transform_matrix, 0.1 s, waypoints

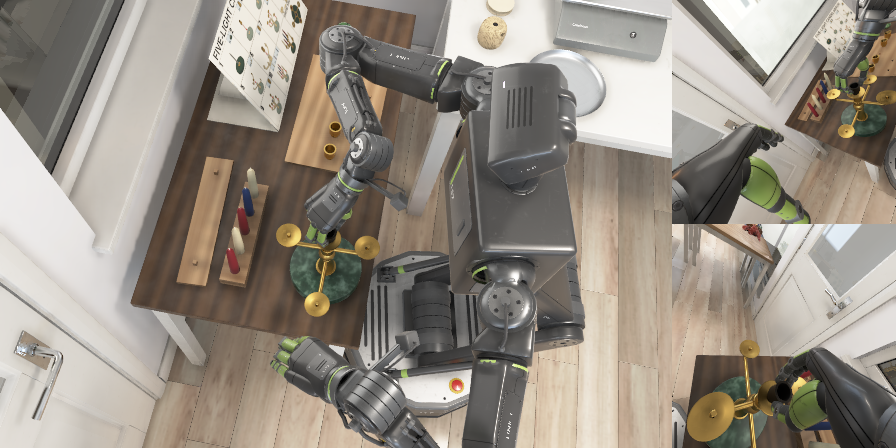R 341 10 230, 1 0 -100, 74 67 0, 23, tips 14 28 124, 24 65 125, 6 66 125, -10 41 57, -21 40 52. L 361 325 399, 0 0 -100, -76 64 0, 96, tips 15 12 123, 21 -106 124, 4 -106 125, -13 -107 122, -28 -104 102. Base. Camera 382 533 1448, -4 -41 -91, -100 -1 5
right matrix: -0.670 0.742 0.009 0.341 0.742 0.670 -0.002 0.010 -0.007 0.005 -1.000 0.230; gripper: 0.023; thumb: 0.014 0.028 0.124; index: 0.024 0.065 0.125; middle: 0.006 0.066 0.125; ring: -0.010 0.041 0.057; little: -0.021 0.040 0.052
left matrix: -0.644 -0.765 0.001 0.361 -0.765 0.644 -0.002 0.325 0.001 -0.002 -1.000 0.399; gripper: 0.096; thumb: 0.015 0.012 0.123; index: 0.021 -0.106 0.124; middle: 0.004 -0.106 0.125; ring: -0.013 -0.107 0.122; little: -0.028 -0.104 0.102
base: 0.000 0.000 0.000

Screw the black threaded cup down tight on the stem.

right matrix: -0.667 0.745 0.008 0.342 0.745 0.668 -0.005 0.010 -0.009 0.003 -1.000 0.231; gripper: 0.008; thumb: 0.015 0.037 0.122; index: 0.023 0.061 0.124; middle: 0.006 0.062 0.124; ring: -0.011 0.042 0.056; little: -0.021 0.041 0.051
left matrix: -0.638 -0.770 0.006 0.361 -0.770 0.638 0.007 0.324 -0.009 0.000 -1.000 0.399
